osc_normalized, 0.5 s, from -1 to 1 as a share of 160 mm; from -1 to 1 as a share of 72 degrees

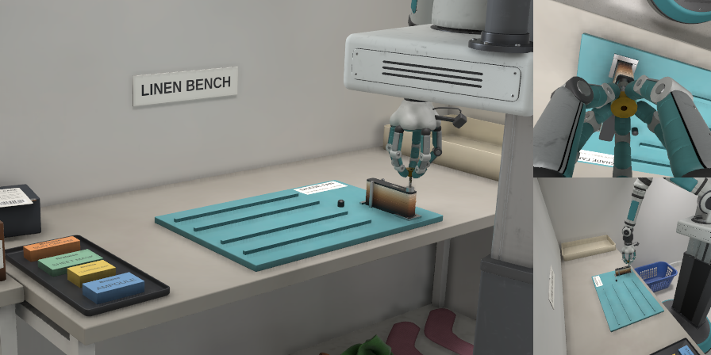R 348 -363 120, 0 0 -100, 77 63 0, 23, tips 0 -18 147, 18 -6 147, 12 17 146, -11 17 147, -17 -5 147. Camera -512 1264 596, 59 -77 -27, -79 -61 3

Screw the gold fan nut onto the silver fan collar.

[-0.005, 0.001, -0.017, 0.000, 0.000, 0.000, 0.89, 0.000, 0.000, 0.000, -0.001, 0.008, -0.002, 0.000, 0.000, 0.000, -0.003, -0.004, -0.006, 0.003, -0.010, 0.001]
